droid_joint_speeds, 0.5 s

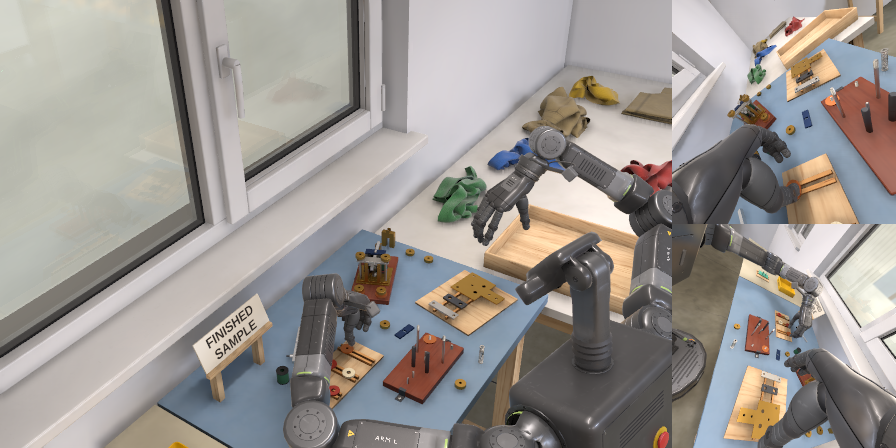R joints 131 63 -85 93 129 -90 -33, 449 -266 222, 0 0 -100, 26 96 0, 96, tips 15 -12 123, 21 106 124, 4 106 125, -13 107 122, -28 104 102. L joints 96 36 -69 87 99 -71 -21, 571 89 59, 1 -3 -100, -34 94 -3, 38, tips 15 -21 124, 23 -73 125, 6 -73 125, -10 -40 66, -21 -39 59. Torso joints 160. Base. Camera -361 931 1167, 64 -54 -54, -67 -75 -4

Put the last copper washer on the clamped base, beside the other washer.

[0.00, 0.00, 0.00, 0.00, 0.00, 0.00, 0.00, 0.00, 0.000, 0.000, 0.000, 0.000, 0.000, 0.000, 0.000, 0.000, 0.000, 0.000, 0.000, 0.000, 0.000, 0.000, 0.000, -0.05, 0.01, 0.02, -0.13, 0.05, -0.03, -0.19, 0.61, 0.000, 0.000, 0.000, 0.000, 0.000, 0.000, 0.000, 0.000, 0.000, 0.000, 0.000, 0.000, 0.000, 0.000, 0.000, 0.000, 0.000, 0.000, 0.000]
